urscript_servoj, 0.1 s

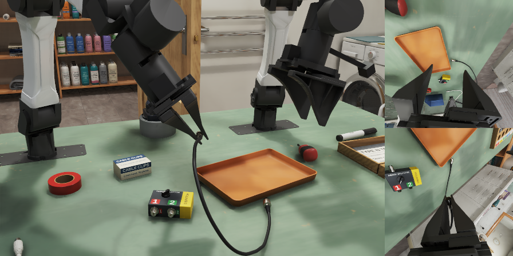R joints 27 11 95 36 75 46, 414 -33 149, 40 49 -77, 10 82 57, 10. L joints 15 8 88 73 74 -84, 396 202 153, 11 -31 -94, 97 -17 16, 70. Camera 956 -243 384, -88 32 -35, 34 94 1
servoj([0.4799, 0.1931, 1.6646, 0.6368, 1.3162, 0.7945]) # right
rq_move(221) # right
servoj([0.2704, 0.1380, 1.5430, 1.2665, 1.2939, -1.4662]) # left
rq_move(18) # left

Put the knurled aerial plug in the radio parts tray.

servoj([0.5767, 0.2682, 1.5501, 0.7356, 1.4399, 0.8740]) # right
rq_move(255) # right
servoj([0.2144, 0.0968, 1.5807, 1.2356, 1.3432, -1.4687]) # left
